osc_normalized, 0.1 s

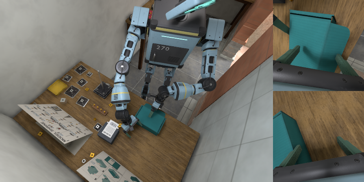R 640 -150 57, 20 50 -84, 80 -58 -15, 109. L 476 -37 85, 37 -18 -91, -84 35 -41, 110. Base. Camera 917 -154 1116, -50 -3 -86, -16 98 6

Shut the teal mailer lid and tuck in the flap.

[0.000, 0.000, 0.000, 0.000, 0.000, 0.000, -1.00, -0.022, 0.009, 0.049, 0.022, 0.054, -0.001, -1.00, 0.000, 0.000, 0.000]
